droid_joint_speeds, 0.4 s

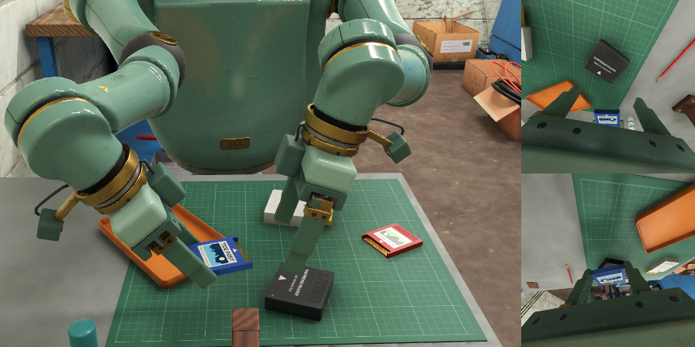R joints 89 -23 63 50 83 151 4, 650 -110 890, -10 56 -82, -98 -17 0, 56. L joints 87 -1 -47 50 104 -122 -15, 639 0 901, -3 -31 -95, 99 -12 1, 97. Torso joints 221. Camera 1169 -130 1254, -88 16 -45, 18 98 1

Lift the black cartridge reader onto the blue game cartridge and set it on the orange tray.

[0.00, 0.00, 0.00, 0.00, 0.00, 0.00, 0.00, 0.58, 0.00, -0.06, 0.03, -0.44, -0.09, -0.09, -1.06, 0.12, 0.000]
